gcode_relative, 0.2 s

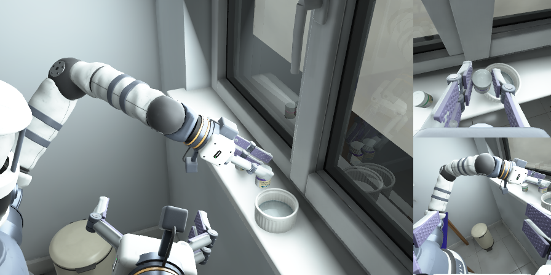R 264 -106 234, 21 95 -24, 89 -29 -36, 120. L 529 66 111, 78 -19 -59, -24 -97 0, 30. Camera 192 -515 644, 29 77 -57, 93 -35 -1

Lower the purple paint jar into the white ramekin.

T2 G91 G1 X-2.1 Y-25.9 Z-2.7 A0.1 B0.1 C-2.7 S0.4
